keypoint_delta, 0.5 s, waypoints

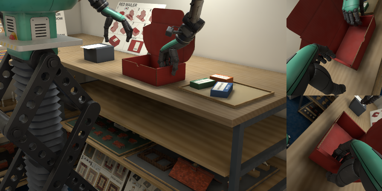R 96 332 1268, 1 100 0, -66 1 75, 33, tips 15 23 124, 21 71 125, 4 71 125, -13 71 121, -27 73 109. L -113 232 1435, 0 100 0, -100 0 -2, 73, tips 15 -3 124, 21 -91 126, 4 -91 125, -13 -91 122, -27 -92 108. Base. Camera 1205, 0 32 95, 100 1 0

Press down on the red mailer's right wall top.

R507447494498497475512504502t500496500i500504500m500503500r500504500l500504500 L500500500504500500495500500t500499500i500500500m500500500r500501500l500500500 B500500500
